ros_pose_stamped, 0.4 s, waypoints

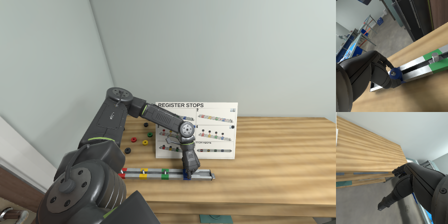R 436 -296 312, 0 0 -100, 100 0 0, 81, tips 13 -10 103, 18 89 104, 3 90 105, -11 90 102, -24 88 86. L 359 191 37, 0 0 -100, 50 86 0, 21, tips 13 -15 105, 13 -61 105, 5 -38 53, -9 -36 47, -18 -35 43. Base. Camera 115 63 552, 58 59 -57, 71 -70 0
right_pose: {position: {x: 0.4357, y: -0.2957, z: 0.3118}, orientation: {x: -0.707, y: -0.707, z: 0.001, w: 0.001}}
right_gripper: {position: 0.0806}
right_thumb: {thumb_x: 0.0126, thumb_y: -0.0104, thumb_z: 0.1033}
right_index: {index_x: 0.0177, index_y: 0.0890, index_z: 0.1043}
right_middle: {middle_x: 0.0033, middle_y: 0.0896, middle_z: 0.1053}
right_ring: {ring_x: -0.0105, ring_y: 0.0899, ring_z: 0.1022}
right_little: {little_x: -0.0237, little_y: 0.0878, little_z: 0.0858}
left_pose: {position: {x: 0.3590, y: 0.1910, z: 0.0365}, orientation: {x: -0.260, y: -0.965, z: -0.001, w: 0.002}}
left_gripper: {position: 0.0215}
left_thumb: {thumb_x: 0.0130, thumb_y: -0.0153, thumb_z: 0.1048}
left_index: {index_x: 0.0127, index_y: -0.0606, index_z: 0.1055}
left_middle: {middle_x: 0.0053, middle_y: -0.0382, middle_z: 0.0525}
left_ring: {ring_x: -0.0088, ring_y: -0.0363, ring_z: 0.0472}
left_little: {little_x: -0.0184, little_y: -0.0353, little_z: 0.0427}
base: {forward: 0.0000, left: 0.0000, turn_left: 0.000}

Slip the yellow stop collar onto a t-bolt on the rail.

right_pose: {position: {x: 0.4358, y: -0.2956, z: 0.3118}, orientation: {x: -0.707, y: -0.707, z: 0.000, w: 0.001}}
left_pose: {position: {x: 0.3595, y: 0.1904, z: 0.0364}, orientation: {x: -0.261, y: -0.965, z: -0.001, w: 0.003}}
left_gripper: {position: 0.0297}
left_thumb: {thumb_x: 0.0130, thumb_y: -0.0103, thumb_z: 0.1048}
left_index: {index_x: 0.0126, index_y: -0.0682, index_z: 0.1055}
left_middle: {middle_x: 0.0053, middle_y: -0.0362, middle_z: 0.0594}
left_ring: {ring_x: -0.0088, ring_y: -0.0357, ring_z: 0.0508}
left_little: {little_x: -0.0181, little_y: -0.0333, little_z: 0.0466}
base: {forward: 0.0000, left: 0.0001, turn_left: 0.000}
